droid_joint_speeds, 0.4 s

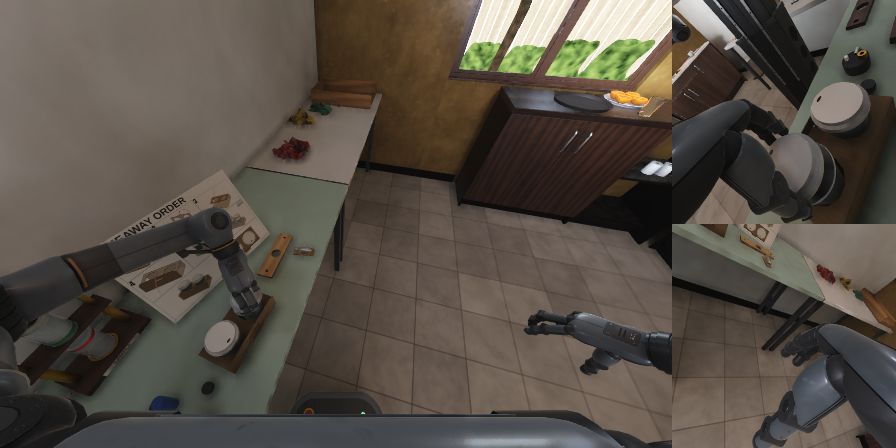R joints -40 30 45 124 85 -86 -60, 250 -493 978, 2 1 -100, 77 64 2, 92, tips 17 -7 124, 29 101 124, 6 101 124, -13 40 67. L joints 37 69 -61 88 -71 85 55, 390 253 929, -2 0 -100, 81 59 -2, 80, tips 17 1 124, 28 -97 126, 6 -94 125, -14 -42 57. Torso joints 777. Base. Head 0 49. Camera 128 0 1529, 66 0 -75, 0 -100 0

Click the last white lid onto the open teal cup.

[0.00, 0.00, 0.00, 0.00, 0.00, 0.00, 0.00, 0.04, 0.000, 0.000, 0.000, 0.000, 0.000, 0.000, 0.000, 0.000, 0.000, 0.000, 0.000, 0.000, -0.05, -0.03, -0.03, -0.08, -0.03, -0.04, -0.09, 0.32, 0.000, 0.000, 0.000, 0.000, 0.000, 0.000, 0.000, 0.000, 0.000, 0.000, 0.000, 0.000, 0.000, 0.000, 0.000, 0.000, 0.00, 0.00]
